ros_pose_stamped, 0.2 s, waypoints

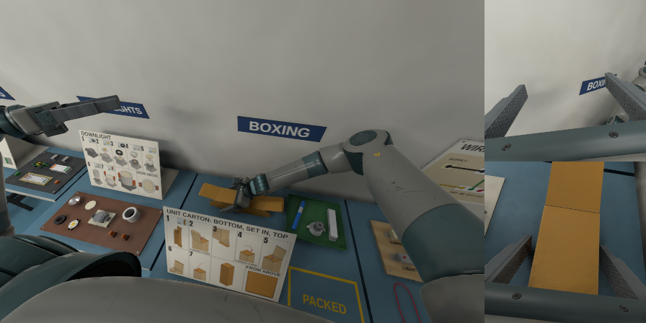R 480 177 26, 0 63 -77, 100 0 0, 108. L 455 448 525, 74 -67 -7, -62 -71 33, 128. Base. Camera 131 20 753, 64 14 -76, 21 -98 0
right_pose: {position: {x: 0.4797, y: 0.1771, z: 0.0255}, orientation: {x: -0.666, y: -0.666, z: -0.238, w: 0.238}}
right_gripper: {position: 0.1079}
left_pose: {position: {x: 0.4554, y: 0.4476, z: 0.5253}, orientation: {x: 0.717, y: -0.146, z: 0.586, w: 0.349}}
left_gripper: {position: 0.1280}
base: {forward: 0.0000, left: 0.0000, turn_left: 0.000}

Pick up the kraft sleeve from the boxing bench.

right_pose: {position: {x: 0.4800, y: 0.1768, z: 0.0255}, orientation: {x: -0.666, y: -0.666, z: -0.236, w: 0.239}}
right_gripper: {position: 0.0679}
left_pose: {position: {x: 0.4553, y: 0.4475, z: 0.5254}, orientation: {x: 0.717, y: -0.146, z: 0.586, w: 0.349}}
